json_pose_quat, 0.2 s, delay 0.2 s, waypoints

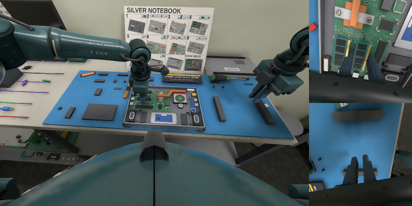R 400 -363 102, 1 0 -100, -99 -13 -1, 12. L 455 45 35, 0 0 -100, -100 7 0, 29. Base. Head 0 52. Camera 104 0 441, 62 0 -78, 0 -100 0
{"right": {"position": [0.400, -0.363, 0.102], "rotation": [0.006, -0.752, 0.659, -0.003], "gripper": 0.012}, "left": {"position": [0.455, 0.045, 0.035], "rotation": [0.000, -0.680, 0.733, -0.003], "gripper": 0.029}, "base": [0.000, 0.000, 0.000], "head": [-0.002, 0.899]}

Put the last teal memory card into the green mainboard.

{"right": {"position": [0.402, -0.363, 0.101], "rotation": [0.003, -0.749, 0.662, -0.004]}, "left": {"position": [0.455, 0.045, 0.033], "rotation": [-0.004, -0.683, 0.731, 0.000], "gripper": 0.039}, "head": [-0.011, 0.890]}
